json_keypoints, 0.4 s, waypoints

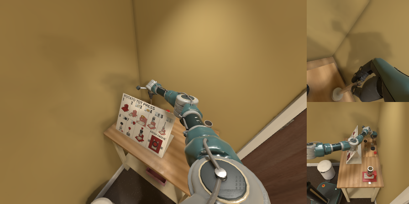R 686 -561 142, 6 -7 -100, 72 -68 9, 4, tips 16 36 124, 24 55 126, 6 55 125, -10 40 60, -21 40 54. Base. Camera 117 -64 715, 56 -52 -64, -68 -73 0
{"arm": {"points": [678.3, -553.2, 261.7, 677.0, -553.2, 141.1, 694.2, -569.4, 143.2], "thumb": [15.5, 36.4, 124.1], "index": [24.0, 54.9, 125.5], "middle": [6.3, 55.5, 125.1], "ring": [-9.6, 40.1, 59.7], "little": [-20.9, 39.6, 53.5]}, "base": [0.0, 0.0, 0.000]}

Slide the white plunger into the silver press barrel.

{"arm": {"points": [677.8, -553.6, 265.0, 677.8, -554.8, 144.6, 692.3, -568.5, 146.4], "thumb": [17.0, 50.0, 119.5], "index": [21.9, 48.0, 122.4], "middle": [5.9, 48.8, 122.1], "ring": [-9.6, 41.1, 56.7], "little": [-20.9, 40.6, 51.5]}}
